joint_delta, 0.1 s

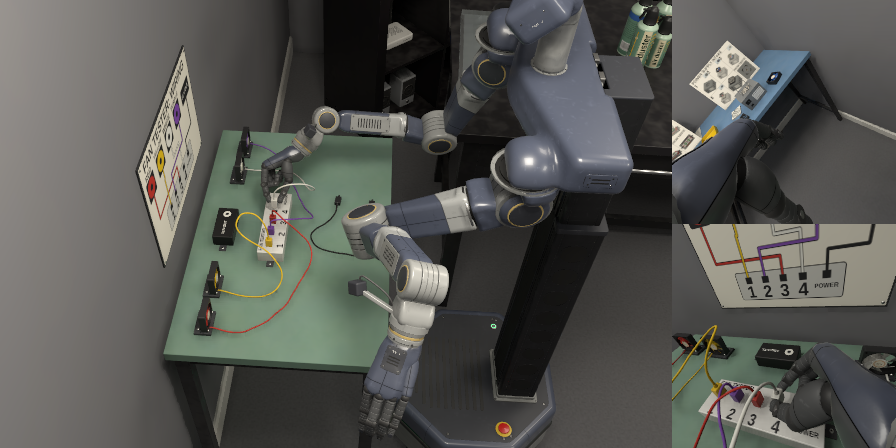R joints 25 27 -33 75 51 -53 14, 600 -78 77, 3 71 -71, 100 -3 2, 5, tips 16 33 124, 16 59 126, 7 45 65, -10 42 58, -22 41 52. L joints 5 68 64 110 -55 -90 -31, 326 556 256, 0 -1 -100, -37 -93 1, 96, tips 15 12 123, 21 -106 124, 4 -106 125, -13 -107 122, -28 -104 102. Torso joints 655. Base. Camera 367 1136 1358, 4 -66 -75, -100 -7 0

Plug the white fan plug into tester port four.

R503486501504509522474495t501508498i501494498m500500500r500500500l500500500 B500500500
